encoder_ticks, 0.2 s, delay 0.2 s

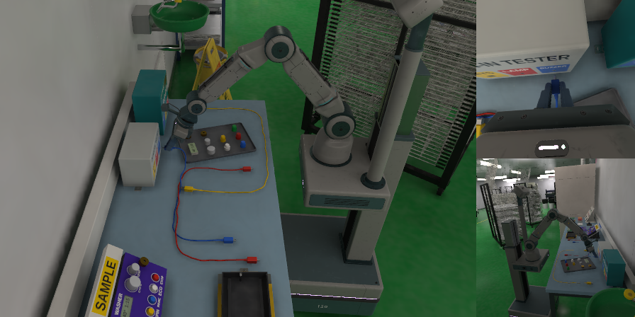R joints -3 35 2 101 -6 16 6, 687 51 51, 49 3 -87, 7 -100 0, 16. Torso joints 426. Base. Camera 386 1335 1052, 2 -78 -63, -100 -5 3
2009,2441,2069,3194,1979,2225,2117,16,426,0,0,2048

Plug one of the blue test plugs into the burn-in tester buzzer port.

2016,2454,2079,3166,1983,2243,2112,0,426,0,0,2048
